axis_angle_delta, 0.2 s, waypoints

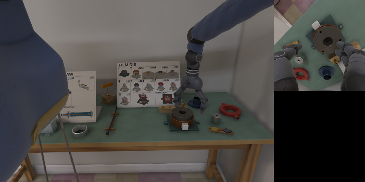R 624 -563 936, 0 0 -100, 57 82 0, 111, tips 0 -67 177, 15 66 178, -15 66 178. Base. Camera -254 -434 1410, 90 15 -41, 15 -99 -4

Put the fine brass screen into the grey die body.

position: -1.4 -4.3 0.0; rotation: 0.03 0.02 1.00 5.8; gripper: 8.5; thumb: 0.0 1.0 0.0; index: 0.0 -1.8 -0.1; middle: 0.0 -1.8 -0.1
base: 0.0 0.0 0.0
